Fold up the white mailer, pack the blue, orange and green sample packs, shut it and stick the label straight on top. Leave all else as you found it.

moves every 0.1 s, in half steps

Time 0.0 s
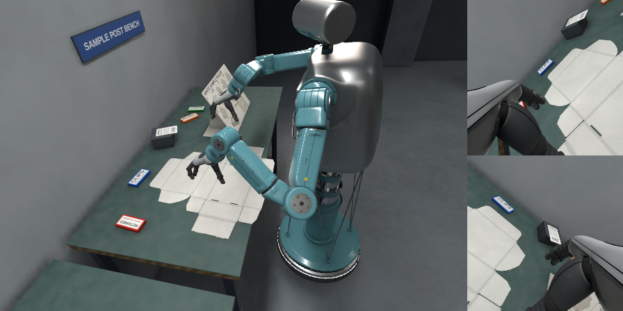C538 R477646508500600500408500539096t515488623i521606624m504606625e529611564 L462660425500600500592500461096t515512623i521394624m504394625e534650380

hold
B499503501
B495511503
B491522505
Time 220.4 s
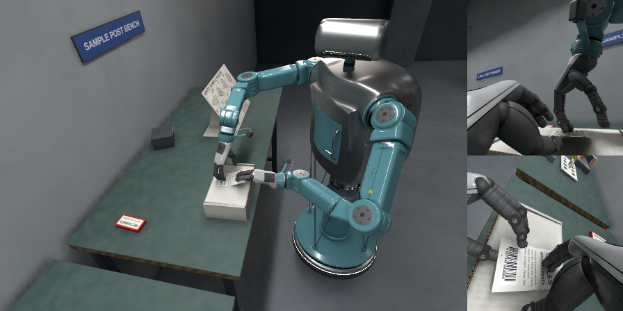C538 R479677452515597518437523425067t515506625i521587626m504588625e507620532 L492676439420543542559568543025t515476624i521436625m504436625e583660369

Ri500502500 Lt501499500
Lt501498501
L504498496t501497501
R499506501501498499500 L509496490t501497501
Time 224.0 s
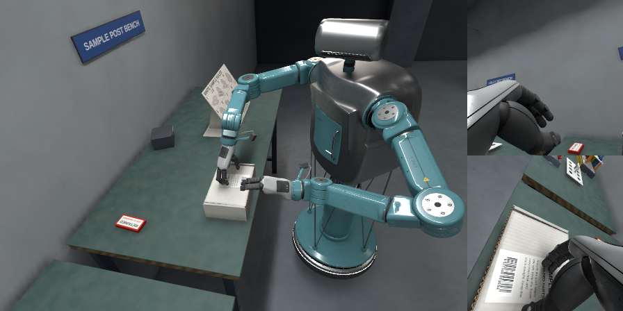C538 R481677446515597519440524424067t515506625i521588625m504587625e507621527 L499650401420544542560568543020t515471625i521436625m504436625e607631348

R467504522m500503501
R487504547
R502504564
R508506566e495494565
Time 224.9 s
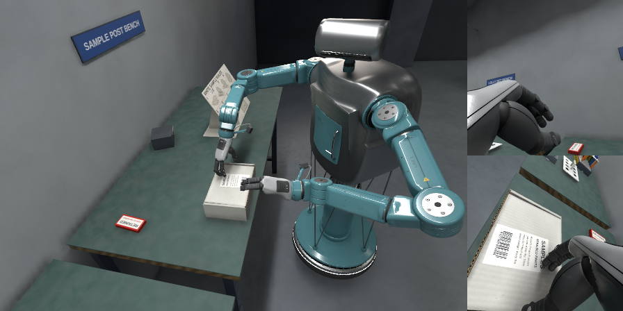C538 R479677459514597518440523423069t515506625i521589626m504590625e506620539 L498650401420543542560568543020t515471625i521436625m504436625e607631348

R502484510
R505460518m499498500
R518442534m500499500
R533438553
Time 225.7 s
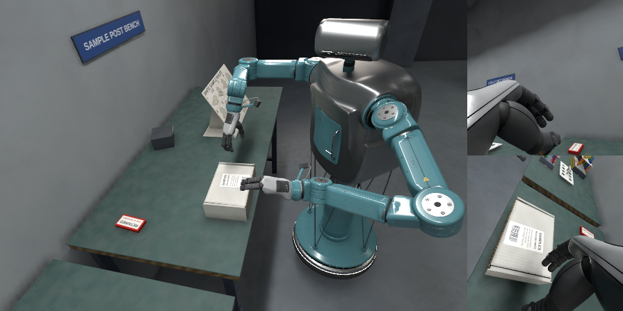C538 R490657477514597518440523424068t515506625i521589626m504589626e509611559 L498650401420543542560568543020t515471625i521436625m504436625e607631348

R528460544e515476543
R511486518
hold
hold
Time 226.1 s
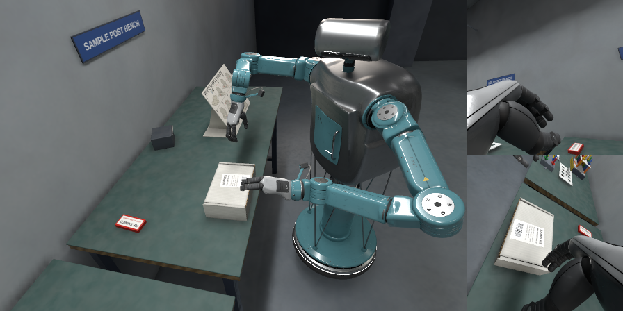C538 R494652483515597519440524424068t515506625i521589626m504589626e511608565 L498650401420544542560568543020t515471625i521436625m504436625e607631348

hold
hold
R508522467500498500500
R516546437500496500500
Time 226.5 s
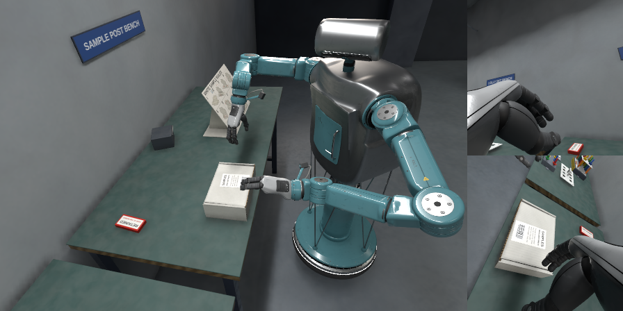C538 R495655479515597519441524423068t515506625i521589626m504589626e510608562 L498650401420544542560568543020t515471625i521436625m504436625e607631348

R520558421
R518556422500498500500
R519554428500496500500
R516554434e494522438
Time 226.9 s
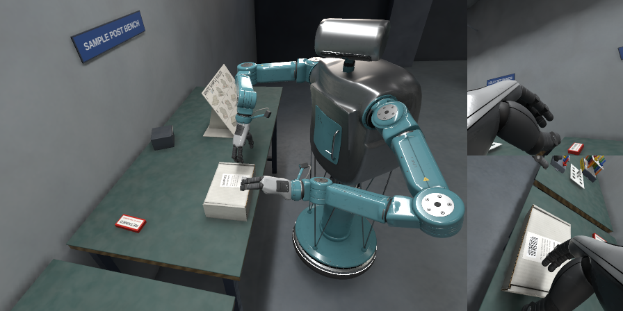C538 R499667463515597520443525422068t515506625i521589626m504589626e507614547 L498650401420544542560568543020t515471625i521436625m504436625e607631348

R510552447499498501500e497520449
R505548464
R502540483
R502530494
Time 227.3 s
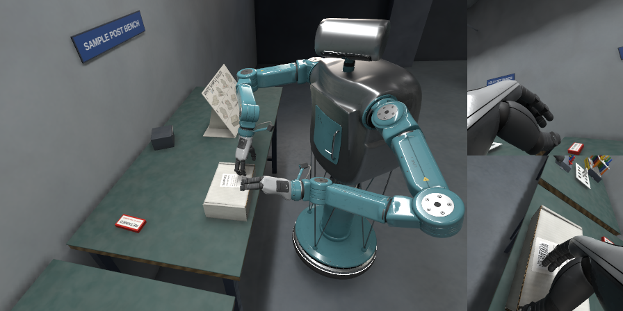C538 R500676456514597520443525421068t515506625i521589626m504589626e506619539 L498650401420544542560568543020t515471625i521436625m504436625e607631348

R514518496
R525508496
R525504487
R517504478
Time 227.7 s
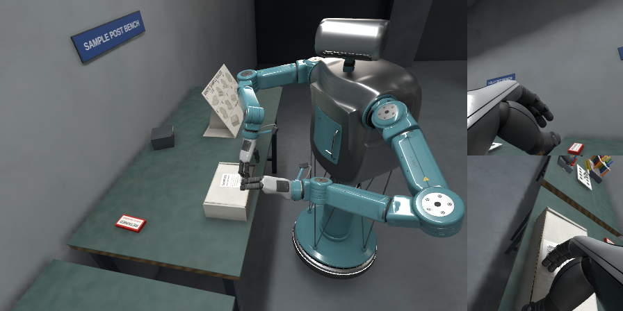C538 R503678455514597519443524421068t515506625i521589626m504588626e507620538 L498650401420543542560568543020t515471625i521436625m504436625e607631348

R505502470m500501500
R499502465
R495502461
R494502462
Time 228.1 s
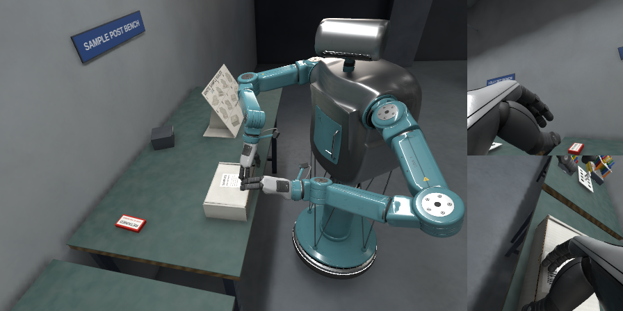C538 R503678446514597520443524421067t515506625i521588626m504587625e507621531 L498650401420544542560568543020t515471625i521436625m504436625e607631348

R490502467i501501499m500502499
R484502475
R475500489
R469500499m500502501
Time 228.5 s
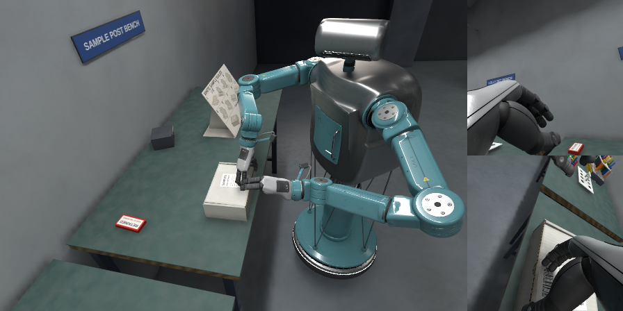C538 R500678442514597520443524421068t515506625i522588625m504588624e508621525 L498650401420544542560568543020t515471625i521436625m504436625e607631348

R479500503i500502500
hold
R499502501i500500501
hold
R497498503
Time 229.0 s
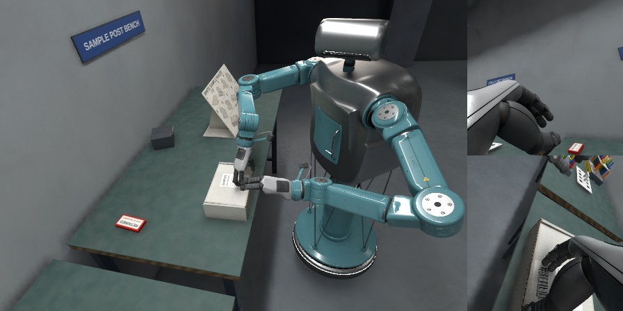C538 R498678443514597519443524421068t515506625i522589626m504588625e508621526 L498650401420543542560568543020t515471625i521436625m504436625e607631348

R496480510i499499500e496482510
R497458521e494470522
R495446544500502500500m500499500e493468544
R494448567e494472567
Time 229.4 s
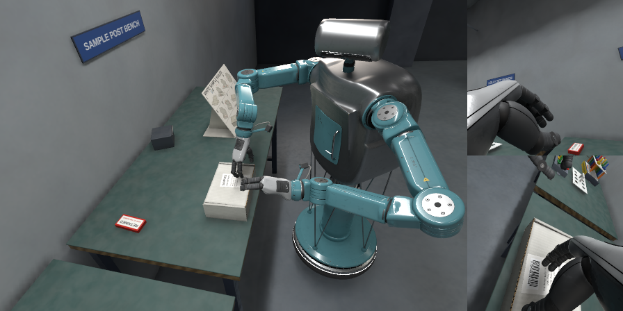C538 R497669450514597519442524422068t515506625i521588626m504589626e507617531 L498650401420543542560568543020t515471625i521436625m504436625e607631348

R492452584e498476581
R491452588501502499500e502476585
R491454591501504499500e508478587
R490454593e514480587
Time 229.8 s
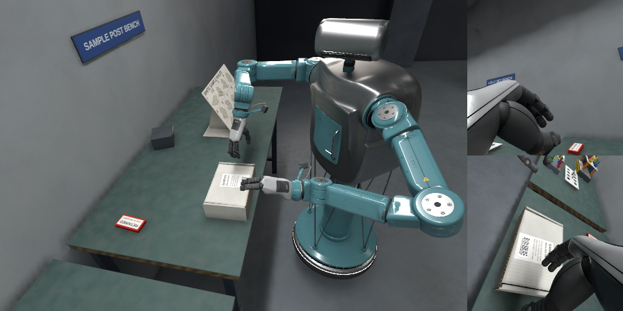C538 R495659468514597519441524423068t515506625i521588626m504589626e507612549 L498650401420543542560568543020t515471625i521436625m504436625e607631348

R491454594501502499500e519480587
R492456587
R495472554
R498490520
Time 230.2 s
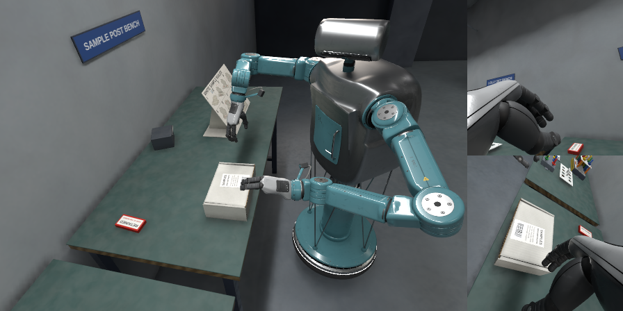C538 R494652483515597519440524423068t515506625i521588626m504589626e511608564 L498650401420544542560568543020t515471625i521436625m504436625e607631348

hold
hold
R514522467
R529546435500498500500
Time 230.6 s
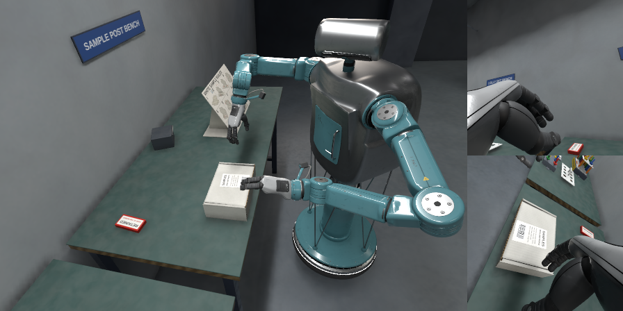C538 R496655479515597519441524423068t515506625i521588626m504589626e510609562 L498650401420544542560568543020t515471625i521436625m504436625e607631348

R536556420500496500500
R535556421
R533554427499498501500e489520428
R529556432499496501500
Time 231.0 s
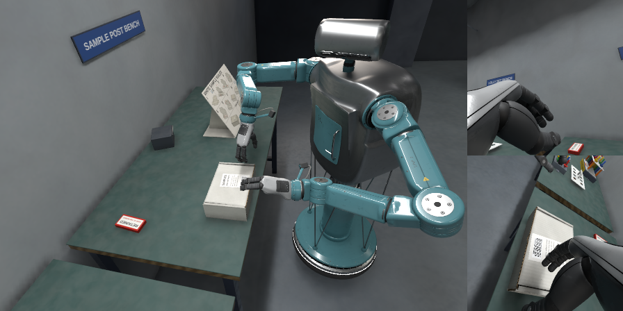C538 R502666464515597520442525422068t515506625i521588626m504589626e507614547 L498650401420544542560568543020t515471625i521436625m504436625e607631348

R518554444
R508552461
R502542480
R500534492
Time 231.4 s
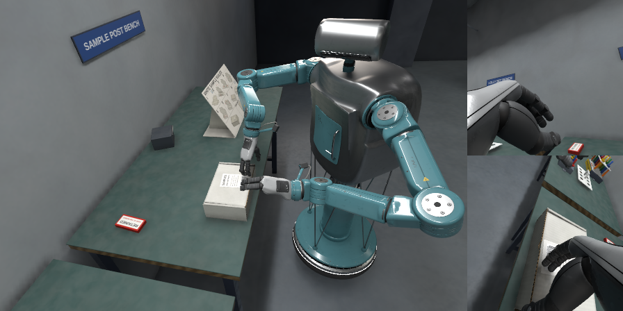C538 R504676455514597520443524421068t515506625i521588626m504589626e506620538 L498650401420544542560568543020t515471625i521436625m504436625e607631348

R498520482
R497510468
R495506458i501502500
R493506456501500499500m500503500
